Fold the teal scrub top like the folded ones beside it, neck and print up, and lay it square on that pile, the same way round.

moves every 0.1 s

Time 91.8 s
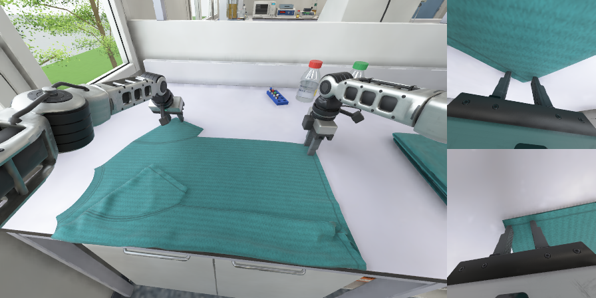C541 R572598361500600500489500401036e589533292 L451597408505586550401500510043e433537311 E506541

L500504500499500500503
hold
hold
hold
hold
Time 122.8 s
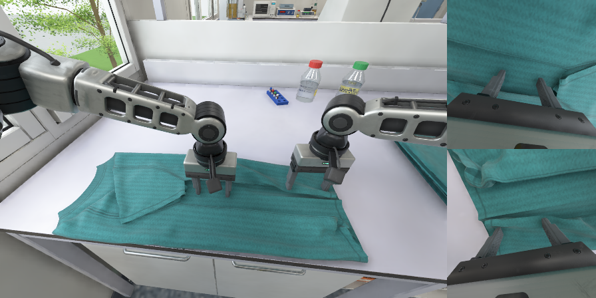C541 R554595320500600500400500505082e609525276 L493598318500600500401500511066e426518308 E506541

R499487497500501500497
R499484497
R499483498
R498483498
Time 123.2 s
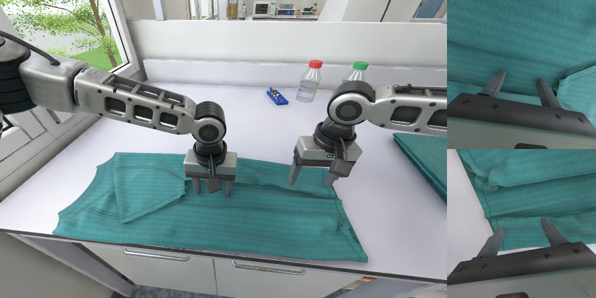C541 R554589319500600500400500506079e610523275 L493598318500600500401500511066e426518308 E506541

R499484498
R499490499
R500497500500500500497
R500500501500500500497
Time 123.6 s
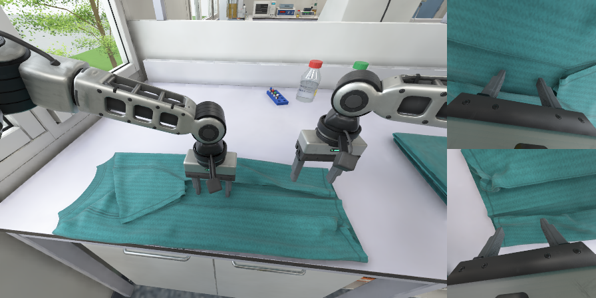C541 R553584319500600501400500506076e610521275 L493598318500600500401500511066e426518308 E506541

hold
R500500500
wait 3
R501500504500500500503
R502501508500501500505
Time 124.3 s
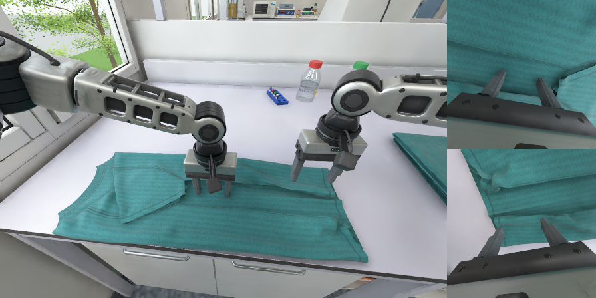C541 R553584319500600501400500506079e610521275 L493598318500600500401500511066e426518308 E506541

R503502512
R503502513500501500500
R503503514500502500500e495499505
R503504515500502500505e495499505
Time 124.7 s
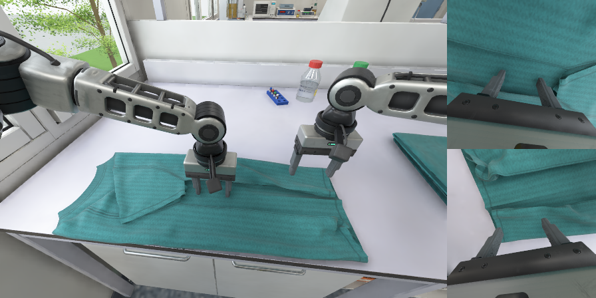C541 R555585324500600500400500508081e608521277 L493598318500600500401500511066e426518308 E506541

R504505515500502500500e495501505
R504506514
R503507512500501500500
R502508510500501500500
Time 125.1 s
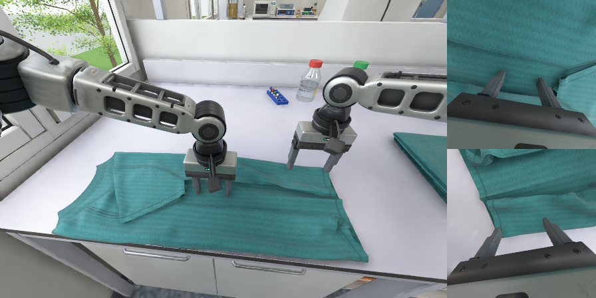C541 R556587330500600500401500510086e606522279 L493598318500600500401500511066e426518308 E506541

R502511508
R502512507500501500503
R502513505
R502513504
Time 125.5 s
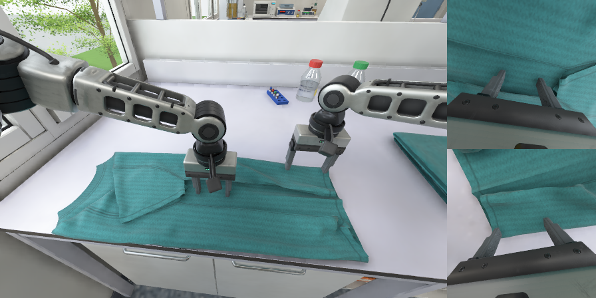C541 R557592333500600500401500511089e605525281 L493598318500600500401500511066e426518308 E506541

R501511503
R501509502
R500505501500500500497
R500502500500500500509
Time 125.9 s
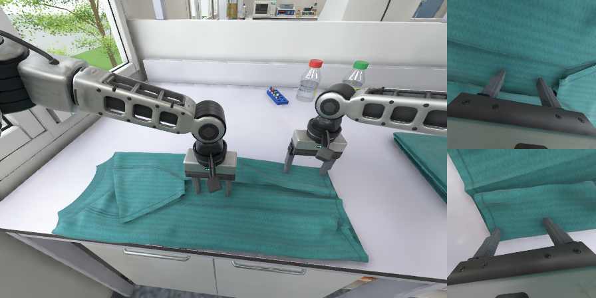C541 R557596334500600500401500511086e604526281 L493598318500600500401500511066e426518308 E506541

hold
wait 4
R500501500
R500502500
R500503500
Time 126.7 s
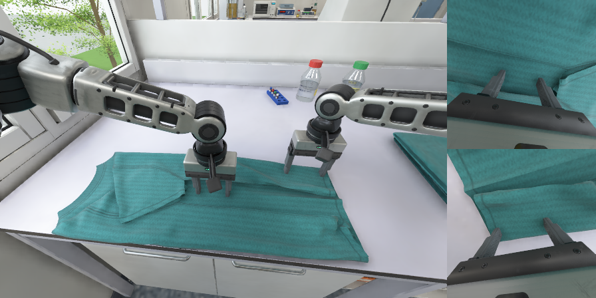C541 R557596334500600500401500511088e604527281 L493598318500600500401500511066e426518308 E506541

hold
R500502500
R500502500
hold
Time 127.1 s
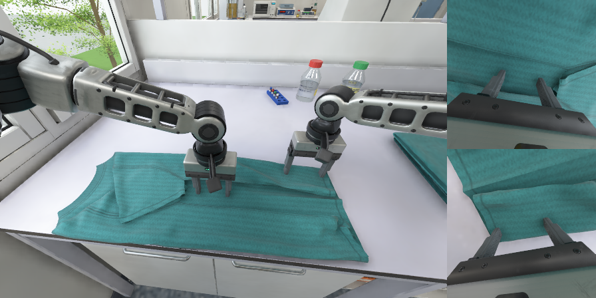C541 R557597334500600500401500511088e604527281 L493598318500600500401500511066e426518308 E506541

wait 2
R500502501
R500502503
R500501505
R500501507
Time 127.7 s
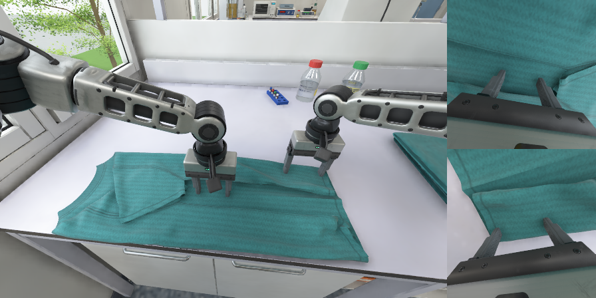C541 R557597335500600500401500511088e604527282 L493598318500600500401500511066e426518308 E506541

R501502508
R501502508
R501502509
R500502509
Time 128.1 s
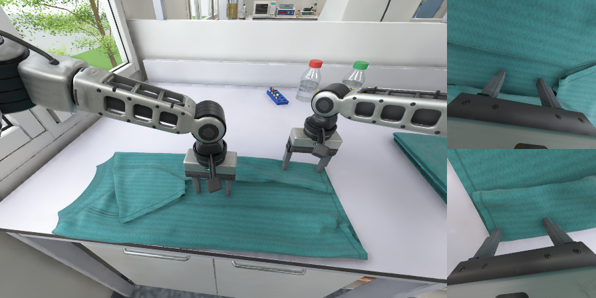C541 R557597339500600500401500511088e602528284 L493598318500600500401500511066e426518308 E506541

R501502507
R501502506
R501502505
hold
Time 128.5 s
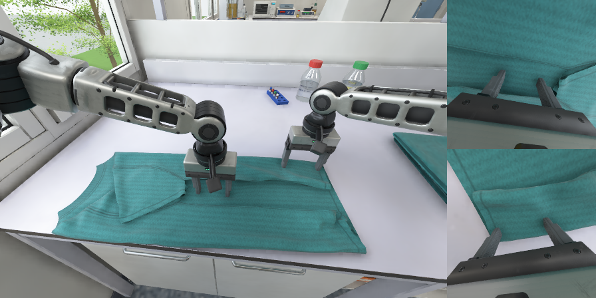C541 R557597341500600500401500511088e601528285 L493598318500600500401500511066e426518308 E506541

hold
hold
R501498501500500500497 L500497500499500500497
R501494501500500500504 L500492500
R501489500 L499486500
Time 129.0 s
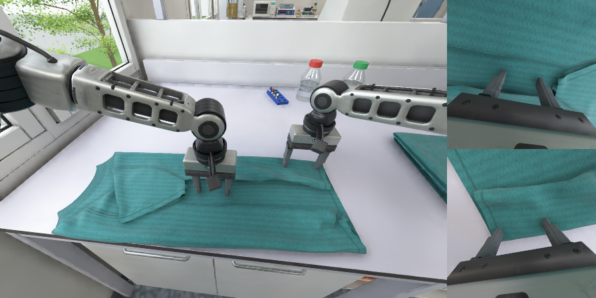C542 R558596340500600500401500511082e601527284 L493596318500600500401500511063e425517308 E506541

R500485500501500500496 L499483499
R499483501 L499481499
R500483501500500500494 L498481500500500500494
R500482501501500500500 L496481500
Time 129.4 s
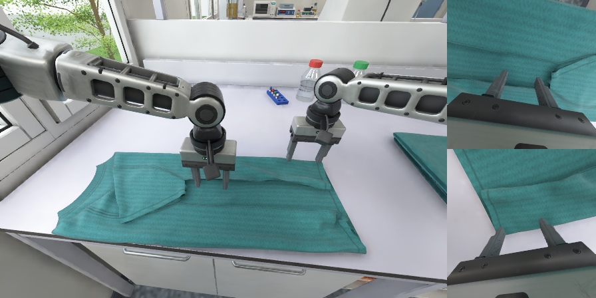C542 R557589341500600500401500511072e601525284 L492588318500600500401500511057e423514307 E506541

R498482501502500500493 L494481499500500500497
R495483501503500500500 L490483499e490490494
R493484501504500500494 L486485500500500500497e488491493
R492486501505500499500 L484487499e485493492
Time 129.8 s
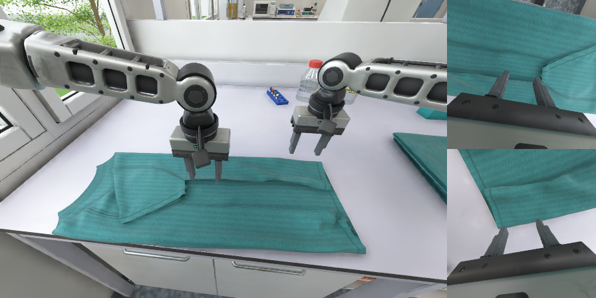C542 R556582341500600505401499511059e602522283 L488581318500600500401500511051e419510304 E506541

R492488501504500499496 L484489499
R492489500503499500500 L486492499
R493492500502500500500 L489494499
R496496500 L494497500
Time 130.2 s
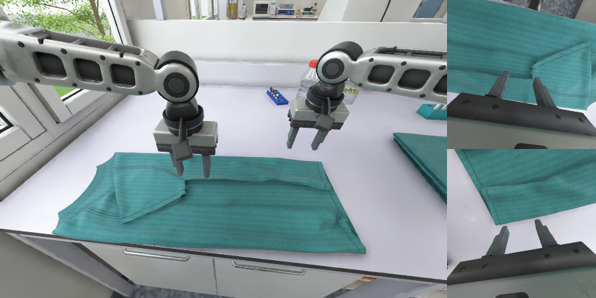C542 R553577341501600510401500511055e601519283 L482577317500600500401500511051e413509301 E506541

hold
hold
L500500500
hold
B500500504
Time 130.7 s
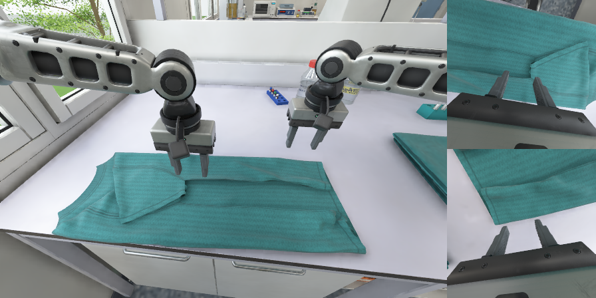C542 R552577341501599510401500511055e601519283 L481577317500600500401500511051e412509301 E506541

B499500510
B499500517
B499500524
L499500500 B498500531
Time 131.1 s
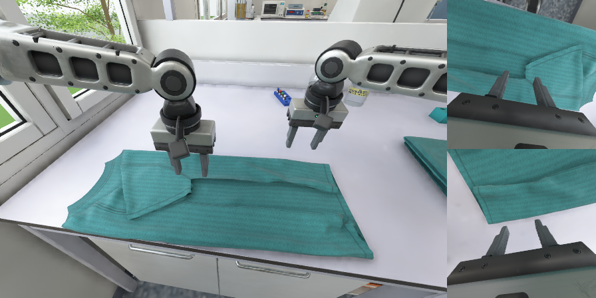C541 R552577341501599510401500511055e601519283 L481577318500600500401500511051e412509301 E506541

R499500501 B498500538
L499500499 B497500544
B497500550
B497500556
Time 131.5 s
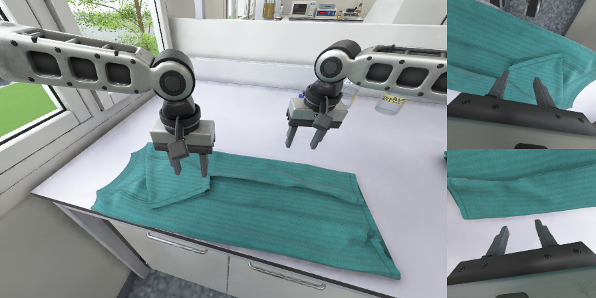C542 R552577341501600510401500511055e599519285 L481577317500600500401500511051e410509299 E506541

B497500561
R499500500500499500500 B496500566
B496499570
B496499574
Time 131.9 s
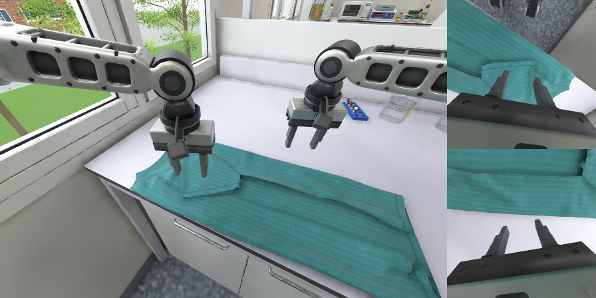C542 R552577341501600510400500510055e601519283 L481577317500600500401500511051e412509301 E506541

L500500500 B496500577
B495500580
B495500582
B495500584
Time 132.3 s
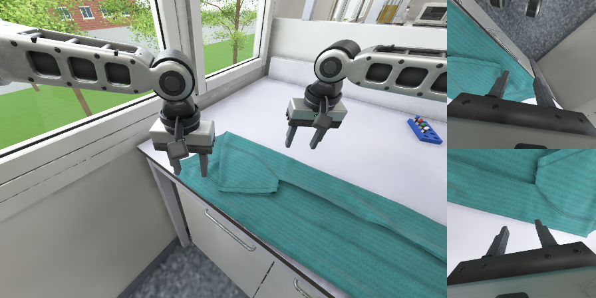C542 R552577341501600510400500510055e601519283 L481577317500600500401500511051e412509301 E506541

R500500500 L500500500 B495499585
B495499585
B495500584
B496500584
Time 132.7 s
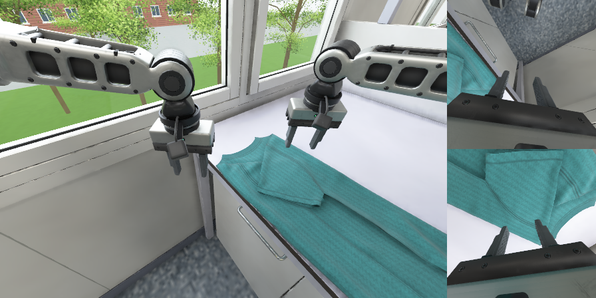C542 R552577341501600510400500510055e600519284 L481577317500600500401500511051e412509301 E506541

B496499583
B496499580
B495500577
B495500574
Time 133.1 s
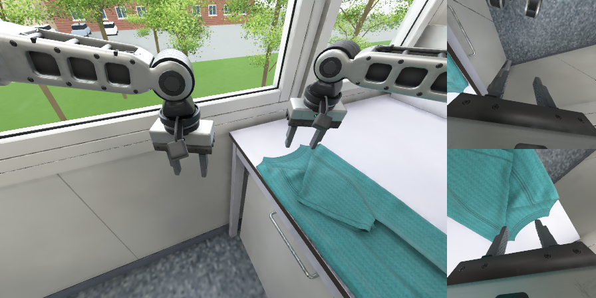C542 R552577341501600510401500510055e600519283 L481577317500600500401500511051e412509300 E506541

B496500571
B497500567
B497500562
B497500556
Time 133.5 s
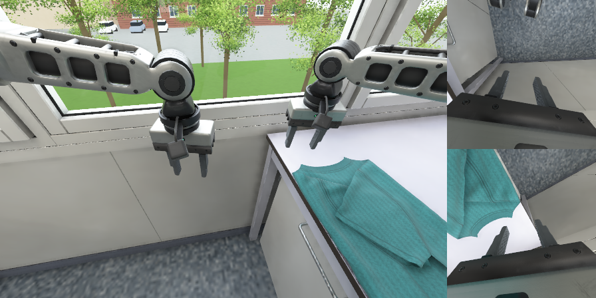C542 R552577341501600510401500510055e601519283 L481577317500600500401500511051e412509300 E506541

R501500500 B497500550
L501500500 B497500545
R501500500 B498500539
B498500532
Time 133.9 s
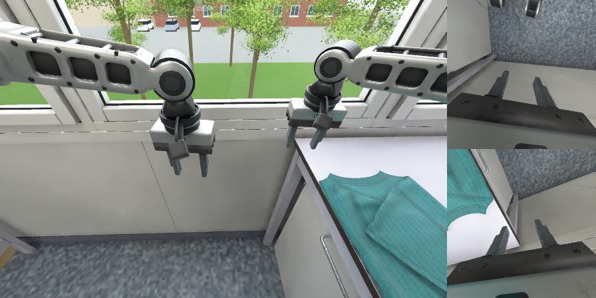C541 R552577342501600510400500510055e601519283 L481577317500600500401500511051e412509301 E506541

B498500525
B499500518
R501500499 L501500500 B500500511
B499500504
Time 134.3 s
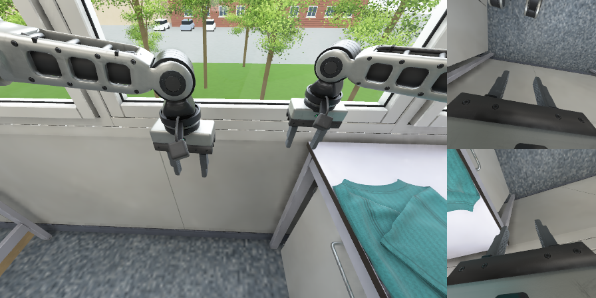C541 R552577341501600510400500510055e601519283 L481577317500600500401500511051e412509301 E506541

B493500500
B482500500
B469500500
R500499498501501500500 B458500500
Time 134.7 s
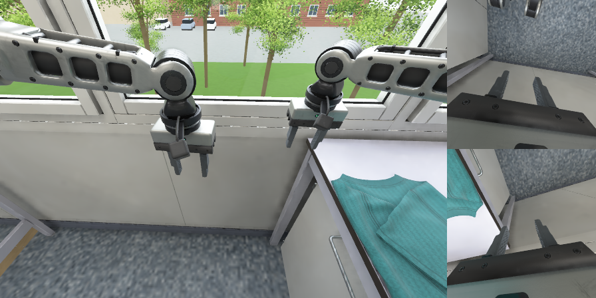C542 R552577341501600510400500510055e601519283 L481577317500600499401500511051e412509300 E506541

B449500500
B443500501
R500499500 B438500501
B435500500
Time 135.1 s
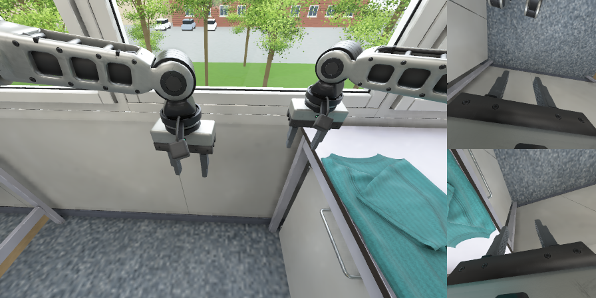C542 R552577341501599510401500511055e601519283 L481577317500600500401500511051e412509301 E506541

B434500500
B436500500
B441500500
B448500500
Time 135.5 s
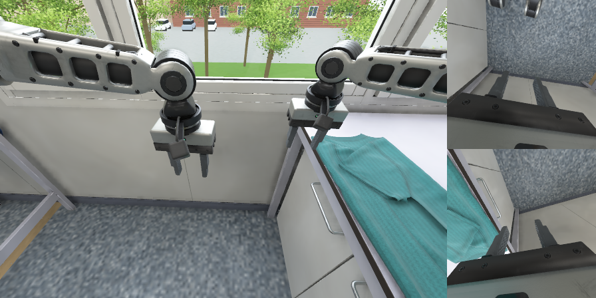C541 R552577341501599511401500511055e601519280 L481577318500600500401500511051e412509298 E506541

B457500500
B467500500
B478500500
R500501501 B490500500
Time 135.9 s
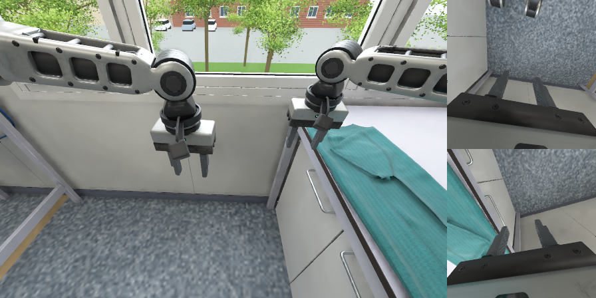C541 R552577341501599511401500511055e601519283 L481577318500600500401500511051e412509301 E506541

B498500497
B501500490
B500500481
B500500473
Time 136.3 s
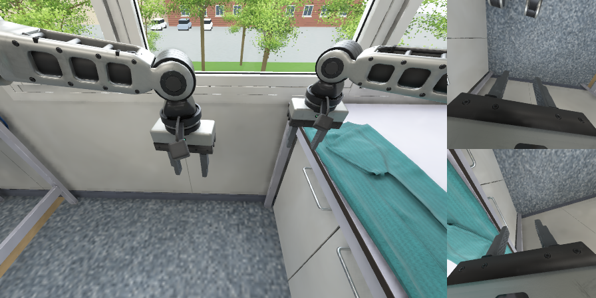C542 R552577341501599510401500511055e601519283 L481577317500600500401500511051e412509301 E506541

R501500499 B499500465
L501500500 B499500457
R501500500 B499500449
B500500443
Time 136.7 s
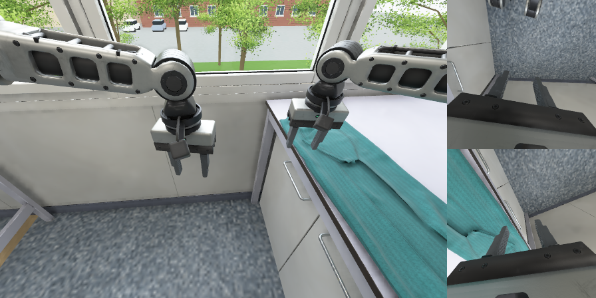C541 R552577341501599511401500511055e601519283 L482577317500600500401500511051e413509301 E506541

R501500500 B500500437
B500500431
L501500500 B500500427
B500500423
